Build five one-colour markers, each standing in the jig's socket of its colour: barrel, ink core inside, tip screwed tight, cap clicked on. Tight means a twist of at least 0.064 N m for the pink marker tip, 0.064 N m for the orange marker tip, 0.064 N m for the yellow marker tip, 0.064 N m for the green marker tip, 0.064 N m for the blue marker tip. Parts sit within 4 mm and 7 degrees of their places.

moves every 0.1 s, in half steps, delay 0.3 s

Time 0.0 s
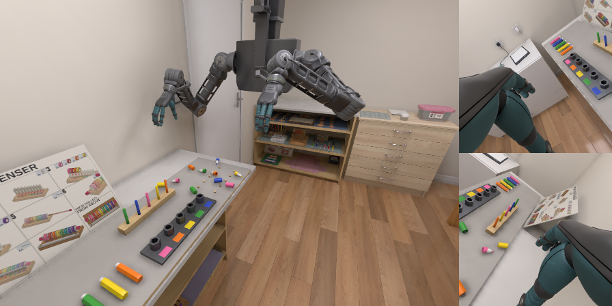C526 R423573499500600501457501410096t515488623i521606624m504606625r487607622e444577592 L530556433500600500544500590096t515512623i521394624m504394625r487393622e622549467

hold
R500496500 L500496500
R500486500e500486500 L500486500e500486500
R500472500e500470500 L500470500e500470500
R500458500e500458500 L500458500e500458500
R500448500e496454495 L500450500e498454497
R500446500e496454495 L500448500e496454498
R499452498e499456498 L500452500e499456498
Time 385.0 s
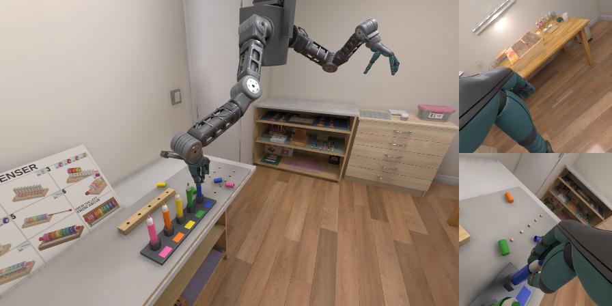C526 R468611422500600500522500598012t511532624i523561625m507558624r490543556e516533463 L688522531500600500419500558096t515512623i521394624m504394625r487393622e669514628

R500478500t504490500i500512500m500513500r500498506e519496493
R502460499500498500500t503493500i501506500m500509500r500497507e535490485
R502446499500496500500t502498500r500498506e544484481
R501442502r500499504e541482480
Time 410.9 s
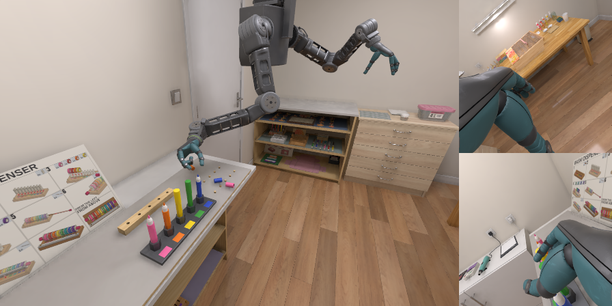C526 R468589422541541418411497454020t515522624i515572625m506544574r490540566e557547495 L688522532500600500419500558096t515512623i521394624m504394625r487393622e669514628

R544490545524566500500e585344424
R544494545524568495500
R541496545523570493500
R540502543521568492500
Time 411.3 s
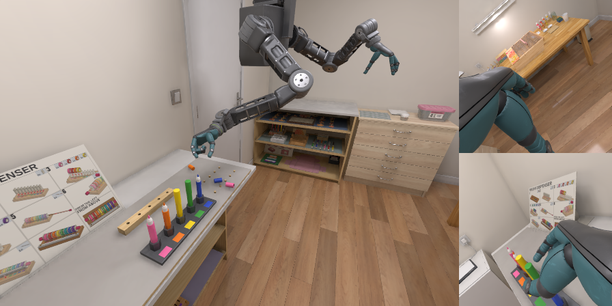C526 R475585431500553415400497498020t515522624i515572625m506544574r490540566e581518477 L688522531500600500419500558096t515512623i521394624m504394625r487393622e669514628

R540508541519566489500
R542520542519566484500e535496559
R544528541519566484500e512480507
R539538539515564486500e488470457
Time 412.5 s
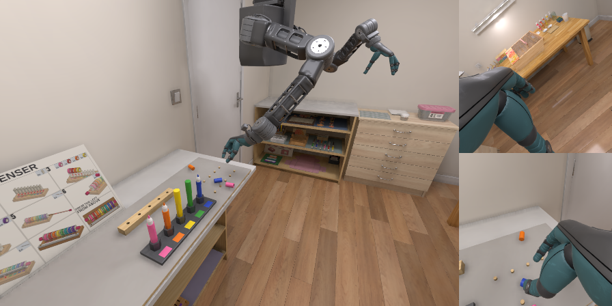C526 R495608460446582481467500594020t515522624i515572625m506544574r490540566e583503470 L688522532500600500419500558096t515512623i521394624m504394625r487393622e669514628

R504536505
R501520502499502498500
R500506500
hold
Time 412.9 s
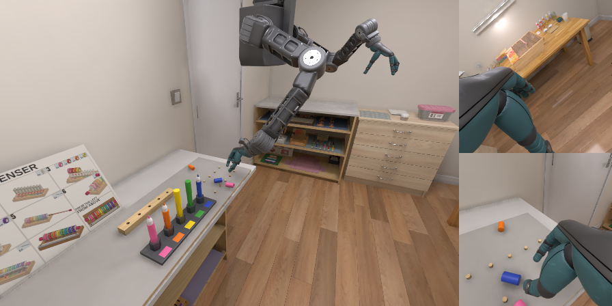C526 R497620463448585489478499598020t515522624i515572625m506544574r490540566e579511470 L688522532500600500419500558096t515512623i521394624m504394625r487393622e669514628

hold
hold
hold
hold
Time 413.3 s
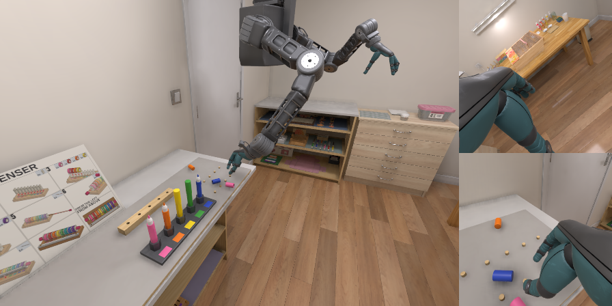C526 R498622463448585489478500598020t515522624i515572625m506544574r490540566e578512470 L688522531500600500419500558096t515512623i521394624m504394625r487393622e669514628

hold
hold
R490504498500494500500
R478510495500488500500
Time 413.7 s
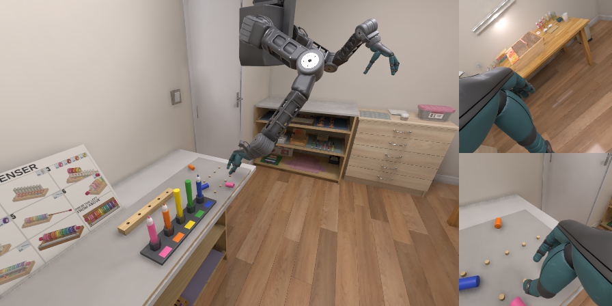C526 R498622463448585489478500598020t515522624i515572625m506544574r490540566e578512470 L688522532500600500419500558096t515512623i521394624m504394625r487393622e669514628

R462518494500480500500
R454522493500476500500
R450526493500474500500
R451528490500474500500e484538517
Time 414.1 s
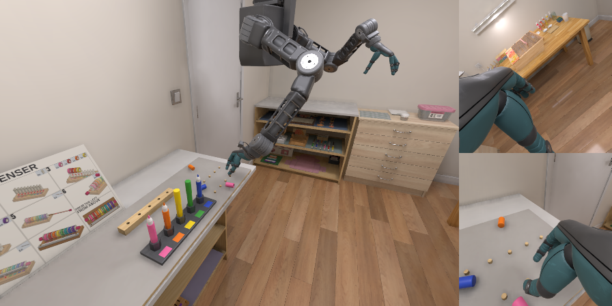C526 R495623462449585486473500596020t515522624i515572625m506544574r490540566e577514470 L688522532500600500419500558096t515512623i521394624m504394625r487393622e669514628

R458532491498476501500
R469534495498482501500
R483532497500490500500
R493524499
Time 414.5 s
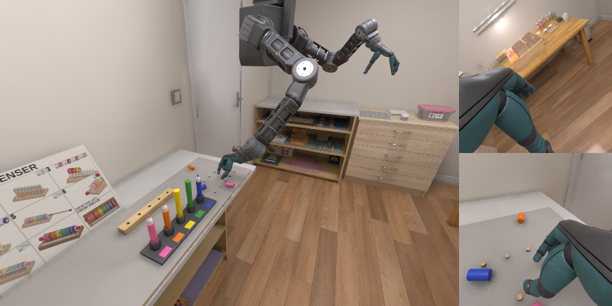C526 R485628460452585477456499590020t515522624i515572625m506544574r490540566e573522473 L688522531500600500419500558096t515512623i521394624m504394625r487393622e669514628

R500514500
hold
hold
hold
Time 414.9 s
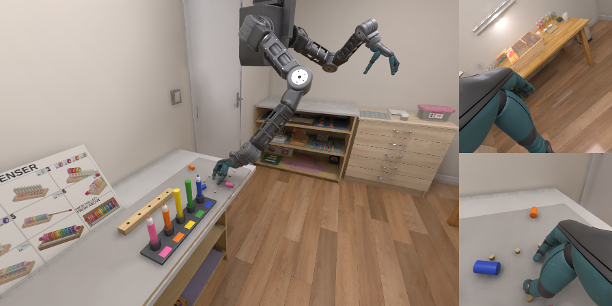C526 R481634460454585474450499587020t515522624i515572625m506544574r490540566e570527475 L688522532500600500419500558096t515512623i521394624m504394625r487393622e669514628

Rt500504500i500496500
hold
Rt500504500i500496500
Rt500503500i500496500
Rt500503500i500496500
Rt500503500i500496500
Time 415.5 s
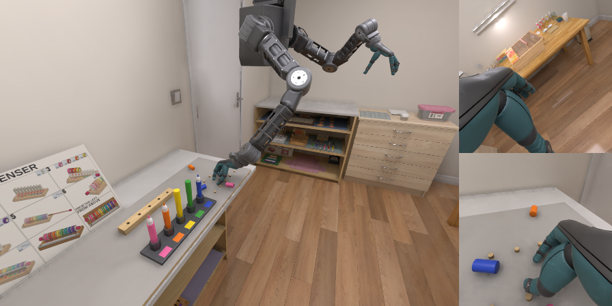C526 R482635460454585474450500587016t515526624i515569625m506544574r490540566e570527475 L688522531500600500419500558096t515512623i521394624m504394625r487393622e669514628

Rt500503500i500496500
Rt500504500i500496500
Ri500496500
Rt500498500i500495500
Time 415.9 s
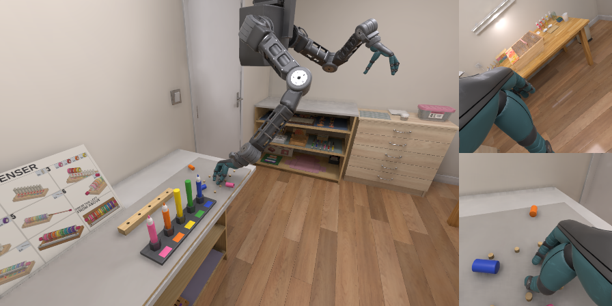C526 R482635460454585474450500587010t515529624i515564625m506544574r490540566e570526475 L688522532500600500419500558096t515512623i521394624m504394625r487393622e669514628

Ri500495500
Ri501495500
Ri501495500
Ri501495500
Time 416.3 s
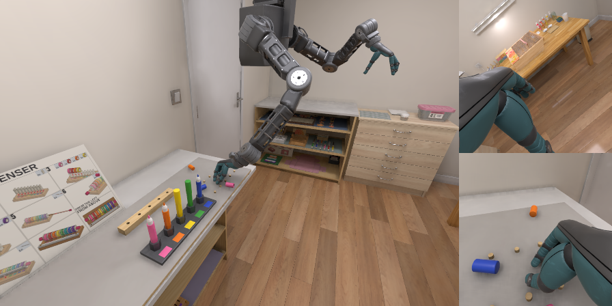C526 R482635460454585474450500587006t515531624i516559625m506544574r490540566e570526475 L688522532500600500419500558096t515512623i521394624m504394625r487393622e669514628

Ri500495500
Rt501509498i501493497m500500499r500500499
Rt500505500i500498499m500499500r500501500
hold
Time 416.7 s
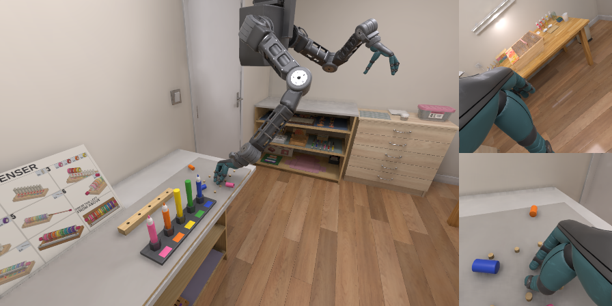C526 R482635460454585474450500587005t515529624i517553626m506544574r490540566e570527475 L688522532500600500419500558096t515512623i521394624m504394625r487393622e669514628

Rt500502501r500500501
Rt500503501i500501501
Rt500504501
Rt500505500
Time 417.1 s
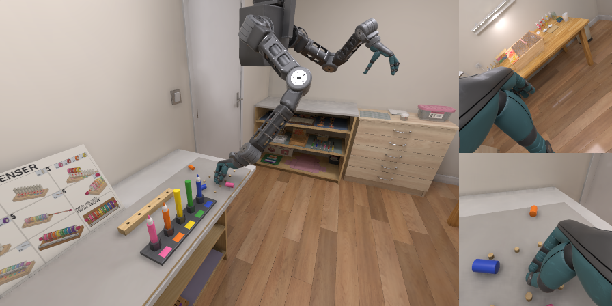C526 R482635460454585474450500587000t515534624i517550625m506543574r490541566e570527475 L688522532500600500419500558096t515512623i521394624m504394625r487393622e669514628

R500492500t500507500m500501500
R500476500t500510497i501491497m500501499r500500499
R500452496501502497500t502520491i504480491m500500497r500500497
R497430490503508492500t501513495i502486495m500500497e515438457
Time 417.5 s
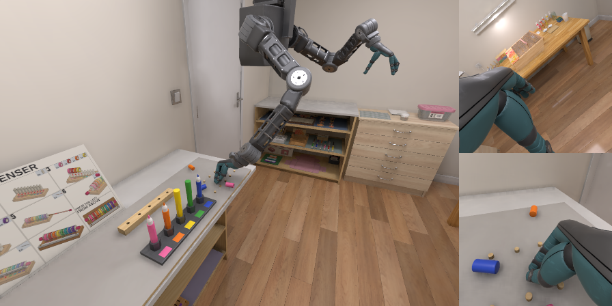C526 R482634460454585474450500587000t515538625i517552626m506543574r490540566e571526475 L688522532500600500419500558096t515512623i521394624m504394625r487393622e669514628

R492410484507514486500t501504499i501496499m500500497r500500497e502414435
R489394481509520482500t501503499i501497499m500500497r500500497e488400424
R487388477511526477500i501498499m500500497r500500497e474392422
R488388475511530472500t501503498r500501498e457392425
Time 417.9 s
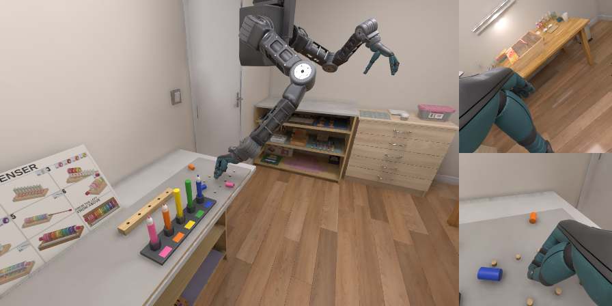C526 R482624459456587477453500588000t514541624i517550625m506544571r490540564e573514467 L688522532500600500419500558096t515512623i521394624m504394625r487393622e669514628

R484394472511532468500t500503499i500501500m500500501r500501501e440392429
R484400470510534464500t500504499i500501500m500500503r500500502e423400437
R479412470507538459500t500505499i500501500e404412444
R477424467505542455500
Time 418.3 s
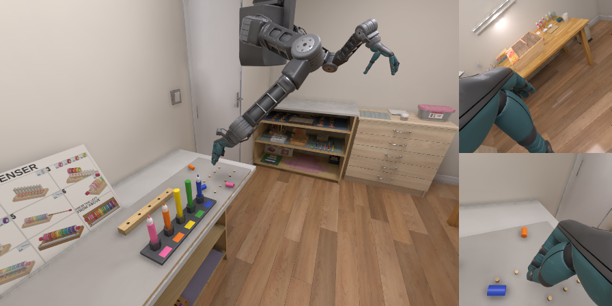C526 R480601454469595490471500596000t515538625i518549625m506544568r490541561e565491451 L688522532500600500419500558096t515512623i521394624m504394625r487393622e669515628

R474440464503546450500r500500501
R475456461497548448500t501504498i500502500
R476474463492550446500m500500501r500500501e340470486
R476490463488552446500r500500501
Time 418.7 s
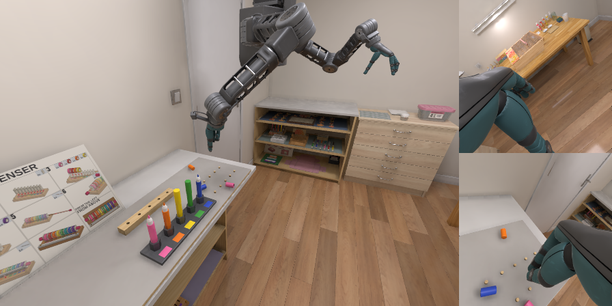C526 R477584448497600500499500600000t514538625i518549625m506544571r490541563e543476441 L688522531500600500419500559096t515512623i521394624m504394625r487393622e669515628

R476502463483552446500t500506499i500500499m501500500
R476510465478552449500t500506498m500500498r500500499
R478514464472552451500m500500497r500500498
R479520461468552456500t500504499i500501500m500500498
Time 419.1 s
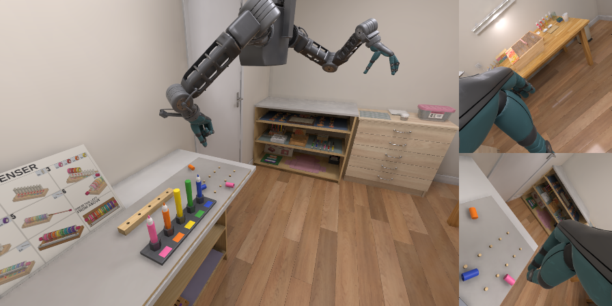C526 R473579440532594488534500594000t515538624i518549625m506544572r490541564e510473440 L688522531500600500419500559096t515512623i521394624m504394625r487393622e669514628

R479528461466550461500t500505499
R484534461467544467500
R487542468473536475500t500504498e419548563
R492546473479528484500i500502500e443556552
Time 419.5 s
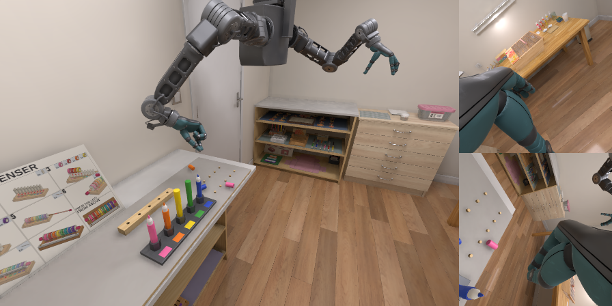C526 R469581431551574456565500576000t514538624i518549625m506544569r490541562e484479450 L688522532499600500419500558096t515512623i521394624m504394625r487393622e669514628

R496544482486518489500m500500501e465552539
R501538488490510494500t501505499i500501500m499500500
R500528496t501505499m500500499r500501499
R499512498498502501500
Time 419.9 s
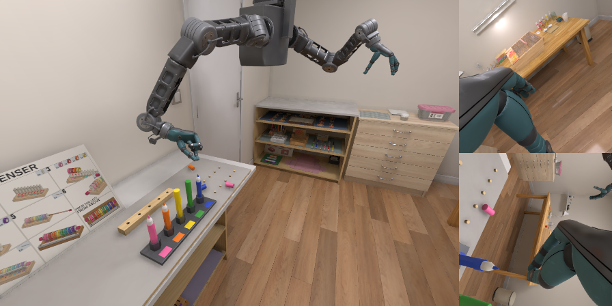C526 R466588425549556433581500559000t514538624i518549625m506544569r490541562e471489461 L688522532499600500419500558096t515512623i521394624m504394625r487393622e669514628

hold
R500500500
hold
hold
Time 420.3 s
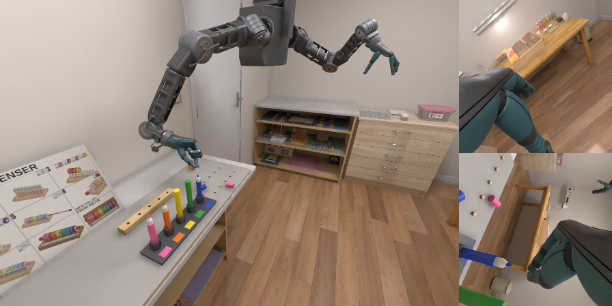C526 R466593424548553430583500556000t514538624i518549625m506544569r490541561e469493464 L688522531500600500419500558096t515512623i521394624m504394625r487393622e669514628

hold
Rt500504498
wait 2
R502492504503506501500t500502499i500504500
R503486510504516503500t500493500i499513502m500500502r500499502
R507494519506530504500t500484501i498524503m500500505r500499504
R509512529512544506500t500482500i498522500m500500505r500499505
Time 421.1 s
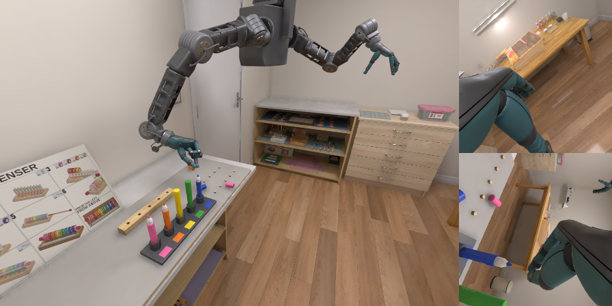C526 R466593424546553429584500555000t514538623i518549625m506544569r490542561e470491463 L688522532500600500419500558096t515512623i521394624m504394625r487393622e669514628

R514526538518556505500t500488500i498517499
R515532540520564504500t501496500i499507497
R515536541521568503500
R515536541522570500500
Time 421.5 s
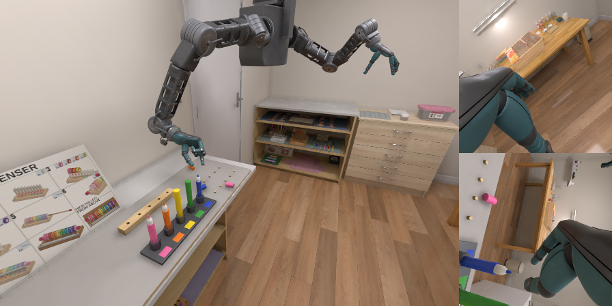C526 R467594429523560423596500528021t514521624i516570627m506544574r490540566e474485458 L688522532500600500419500558096t515512623i521394624m504394625r487393622e669514628

R515536540522570496500t500501500
R513538540522570494500i500499500
R513540540519570493500t500501500
R513540540518568491500
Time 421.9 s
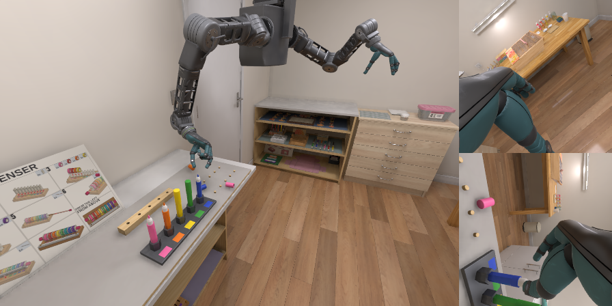C526 R469602438486572432598500479023t515521624i515573626m506544574r490540566e477483455 L688522531500600500419500558096t515512623i521394624m504394625r487393622e669514628

R509540538515560490500
R508540536513552489500t500501501i499499500
R506542531509540491500t500501500
R506542522508530494500
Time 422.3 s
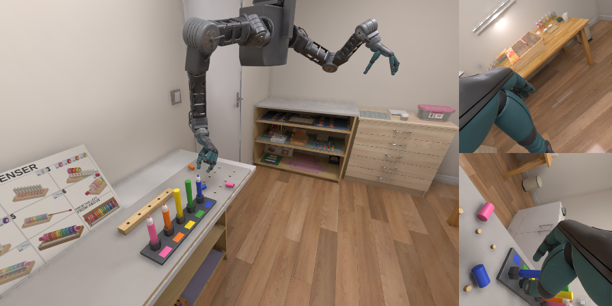C526 R470611447463581454578500437022t515521624i516572626m506544574r490540566e475485457 L688522531500600500419500558096t515512623i521394624m504394625r487393622e669514628

R502538513505518496500i500499500
R501530506
R499518503500502500500
hold
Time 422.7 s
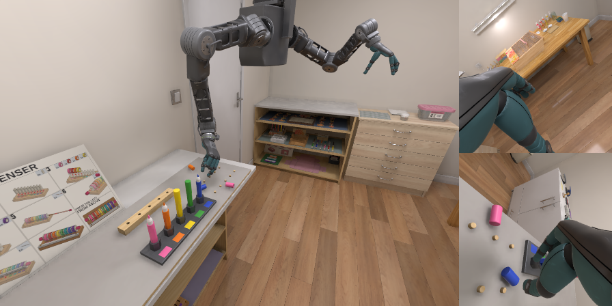C526 R471619452458585468561500421020t515522624i515572626m506544574r490540566e471491462 L688522531500600500419500558096t515512623i521394624m504394625r487393622e669514628

hold
R500500500
R500502500
R497514493500498500500
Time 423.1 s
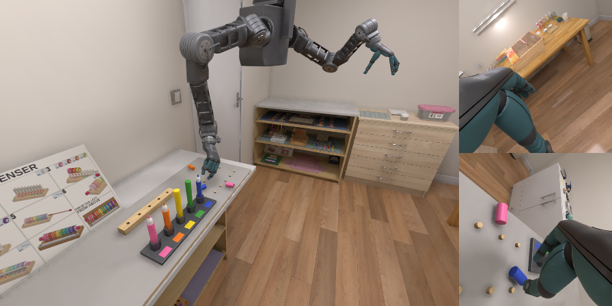C526 R471622452457585468560500420020t515522624i515571626m506544574r490540566e470494463 L688522532500600500419500558096t515512623i521394624m504394625r487393622e669514628

R490528485498494501500
R486544480498492501500
R487554482499492503500e496546524
R493548490e503542516
R502534495e505532511
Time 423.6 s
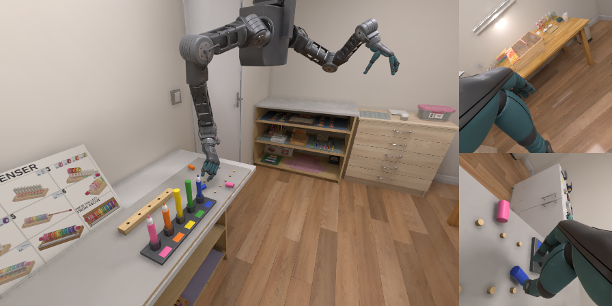C526 R470625450458584466562500422020t515522624i515571626m506544574r490540566e468498466 L688522531500600500419500558096t515512623i521394624m504394625r487393622e669514628

R500516500
hold
hold
hold
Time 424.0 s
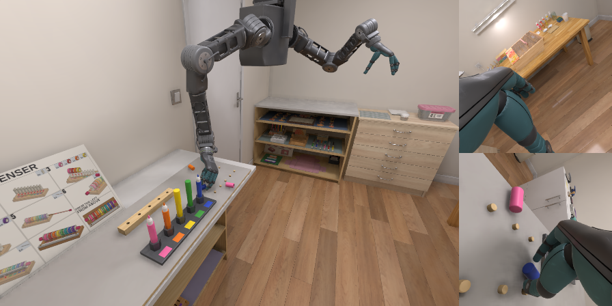C526 R469634448458584465564500423020t515522624i515571626m506544574r490540566e469504469 L688522532500600500419500558096t515512623i521394624m504394625r487393622e669514628

R500500500t500504500i500494500
hold
Rt500504500i500494499
Rt500503500i500494499
Rt500503500i500495500
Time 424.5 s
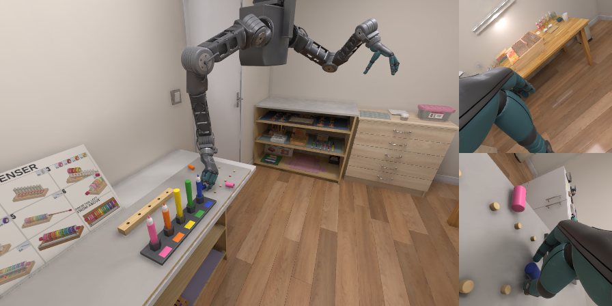C526 R468634448458584465564500423017t515524624i515569626m506544574r490540566e469504469 L688522532500600500419500558096t515512623i521394624m504394625r487393622e669514628

Rt500503500
Rt500504500i501496500
Rt500505499i501494498r500500499
Rt502516495i503483494m500500498r500500497
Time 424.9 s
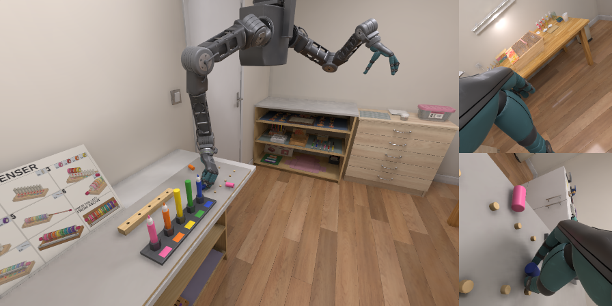C526 R468634448458584465564500423010t515528624i515562625m506544574r490540566e469504469 L688522532500600500419500558096t515512623i521394624m504394625r487393622e669514628

Rt503527490i505474488m500500497
R500492500t503530488i505472487m500500497r500500497
R500476500i506471486m500500497r500500497
R497454495504504494500m500500497r500500497
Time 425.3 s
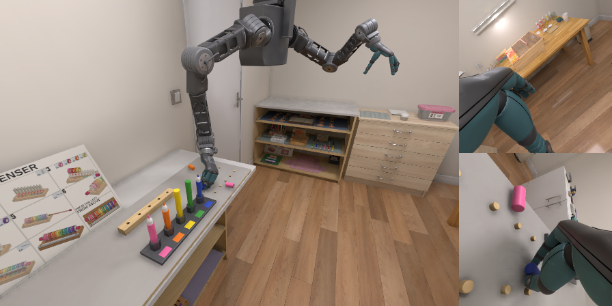C526 R468634448458584465564500423007t515530624i516560625m507544573r490540564e469504469 L688522532500600500419500558096t515512623i521394624m504394625r487393622e669514628

R497434488509512487500m500500497r500500497
R497426479516526477500m500500497r500500497
R495432471523538465500
R493440466525546455500m500500497r500501497
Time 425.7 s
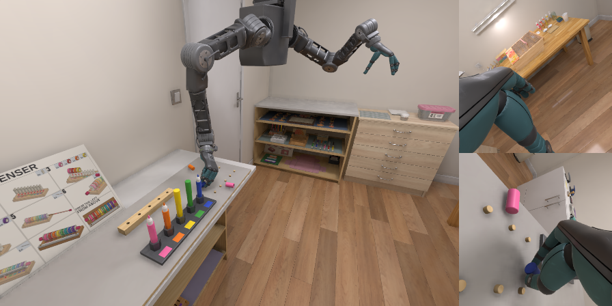C526 R468628448460586467563500422007t515530624i516560625m507544569r490540561e471496463 L688522532500600500419500558096t515512623i521394624m504394625r487393622e669514628

R490448465522550449500
R490454465519552447500m500500497
R487456468515552444500r500501499
R487456468509550440500
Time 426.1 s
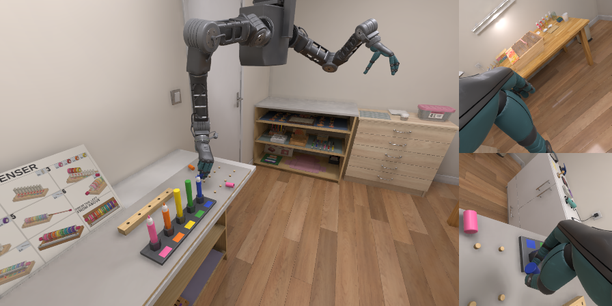C526 R468615443478597490539499408007t515530624i516560625m507544566r490541557e479480453 L688522531500600500419500558096t515512623i521394624m504394625r487393622e669514628

R489458472503552441500m500501499r500502499
R489460472498552441500
R490460474492552442500
R491460476488552443500
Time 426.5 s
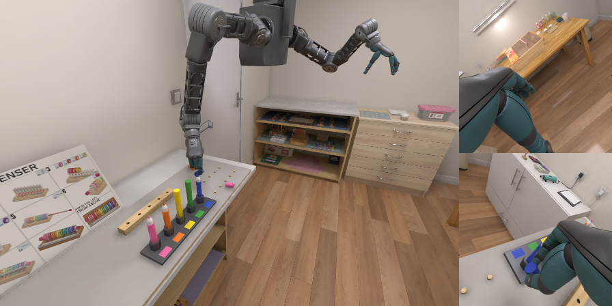C526 R467606437517599500504499400007t515530624i516560625m507544564r490542556e482475451 L688522531500600500419500558096t515512623i521394624m504394625r487393622e669514628

R491458477483550446500
R492458475478548449500
R493462477477544456500
R499470479478538464500
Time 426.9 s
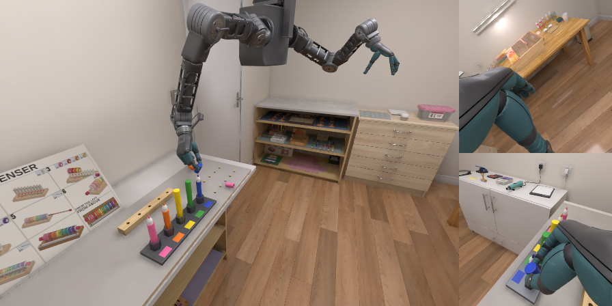C526 R467597431551584482468500405007t515530624i516560625m507545563r490544555e480477453 L688522532500600500419500558096t515512623i521394624m504394625r487393622e669514628

R499482480481532469500
R499498485485524478500
R500516491489514487500
R500520496
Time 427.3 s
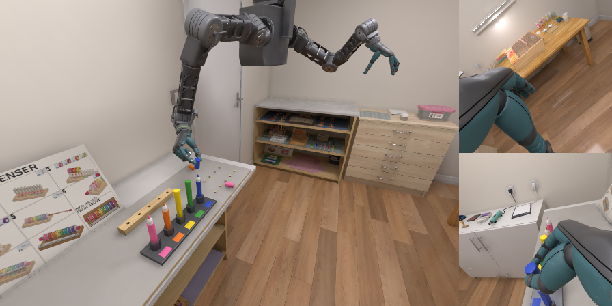C526 R466589425564562454442499419007t515530624i516560625m507545563r490544555e478480455 L688522531500600500419500558096t515512623i521394624m504394625r487393622e669514628

R500512500499502498500
hold
hold
hold
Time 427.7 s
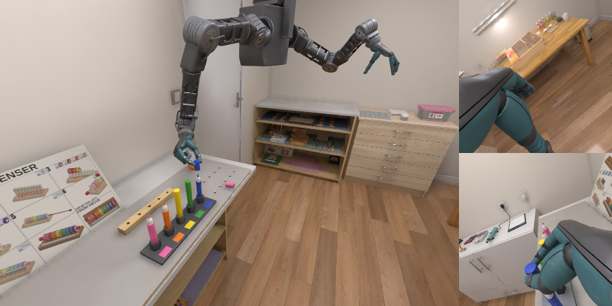C526 R466591423564553444435500424007t515530624i516560625m507545563r490544555e475485457 L688522532500600500419500558096t515512623i521394624m504394625r487393622e669514628

R500514500495500503500t504529488i505472487
R500528500492500502500
R501540502492500502500
R500542500
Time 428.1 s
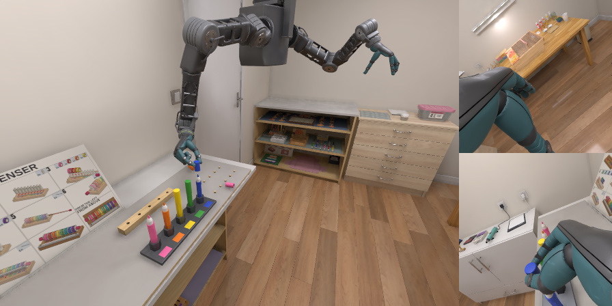C526 R466591423564553444434499425007t515531624i516560625m507545563r490544555e475486457 L688522531500600500419500558096t515512623i521394624m504394625r487393622e669514628

R500542500
R500536500
R500520500
hold
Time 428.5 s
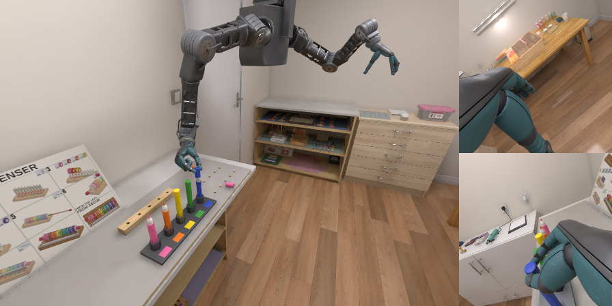C526 R466600423563551442434496425007t515531624i517560625m507545563r490544555e471494462 L688522532500600500419500558096t515512623i521394624m504394625r487393622e669514628

hold
hold
R498500501500502500500t504522492i503477491
R500500500500504500500t501508498i500492498
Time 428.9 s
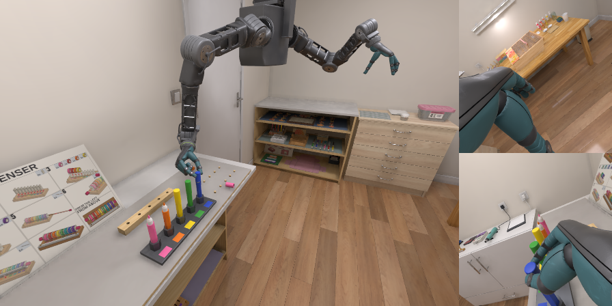C526 R466602423563551442434495425007t515531624i517560625m507545563r490544555e471496464 L688522531500600500419500558096t515512623i521394624m504394625r487393622e669514628

R501500502500506500500t500499500i500501500
R501498502500506500500t499497500i500503500
R500490500t500495500i501504500
R503480501500500500500t500495500i500506499m500499505r500498504
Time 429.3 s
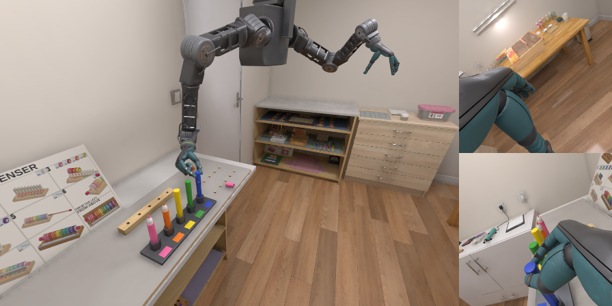C526 R466602423562551440433496426009t516530624i516562626m507545563r490544555e471496463 L688522531500600500419500558096t515512623i521394624m504394625r487393622e669514628

R507472510500498500500t500497500i499505499m500499506r500497506
R512472521500496500500i498503500m499500506r500498507
R517496525500496500500m499500506r500499506
R515520522500496500500m500499505r500500504
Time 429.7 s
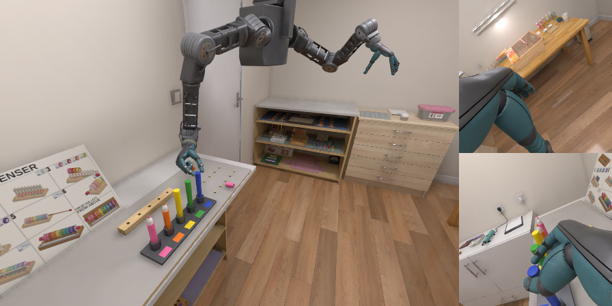C526 R467599424561551440432496427016t515525624i517568625m507544567r490541559e472493462 L688522531500600500419500558096t515512623i521394624m504394625r487393622e669514628

R509530518r500500503
R503528516500498500500m500500502
R503528516
Rt500501500
